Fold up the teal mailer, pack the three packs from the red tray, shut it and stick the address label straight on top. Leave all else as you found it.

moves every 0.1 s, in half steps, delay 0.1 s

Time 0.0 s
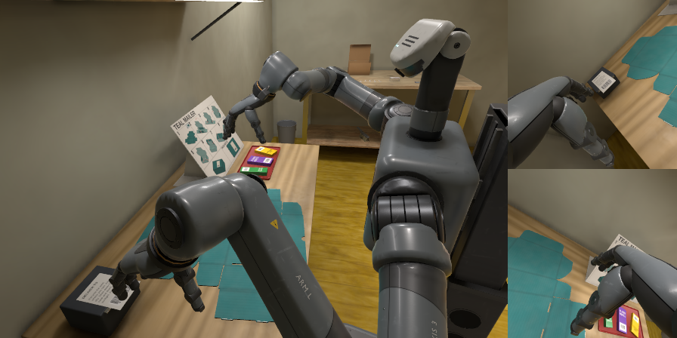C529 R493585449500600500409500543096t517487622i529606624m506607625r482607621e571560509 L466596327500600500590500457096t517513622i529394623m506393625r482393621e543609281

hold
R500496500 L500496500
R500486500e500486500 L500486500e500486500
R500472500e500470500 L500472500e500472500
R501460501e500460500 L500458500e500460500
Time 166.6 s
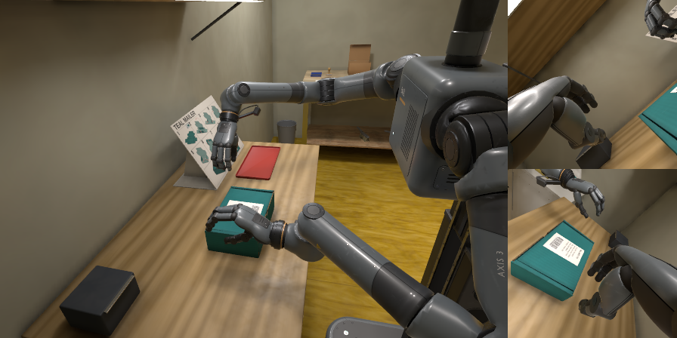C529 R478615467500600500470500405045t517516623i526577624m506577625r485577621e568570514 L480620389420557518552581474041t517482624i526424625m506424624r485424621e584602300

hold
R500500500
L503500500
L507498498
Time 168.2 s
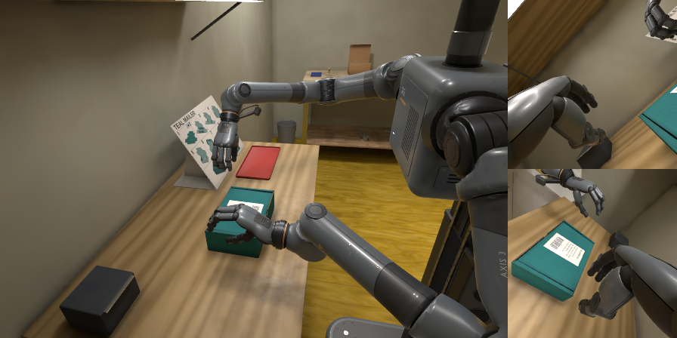C529 R479615467500600500470500405045t517516623i526577624m506577625r485577621e568570514 L481619388420557518552581474041t517482624i526424625m506424624r485424621e585602300

hold
hold
hold
hold
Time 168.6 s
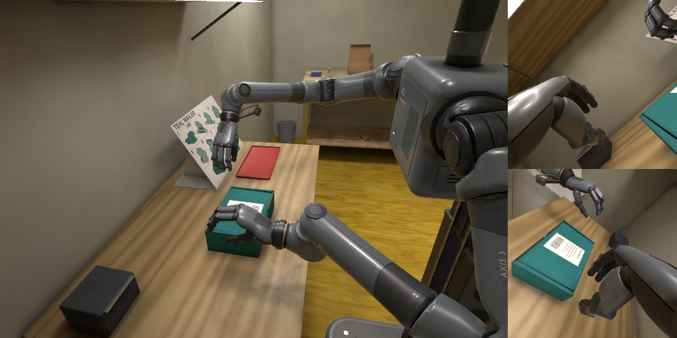C529 R479615467500600500470500405045t517516623i526577624m506577625r485577621e568570514 L481619388420557518552581474041t517482624i526424625m506424624r485424621e585602300

done
